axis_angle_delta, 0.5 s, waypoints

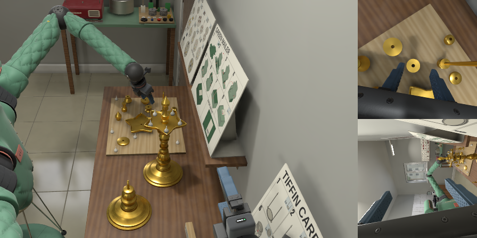R 625 -750 534, 15 99 7, 17 4 -99, 110. L 753 265 96, 37 19 -91, 46 -89 0, 53. Camera 338 -1176 1087, 31 74 -59, 94 -34 5

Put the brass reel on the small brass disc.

right position: 0.0 0.0 0.0
left position: 0.7 1.2 -1.9; rotation: 0.48 -0.35 0.81 0.8
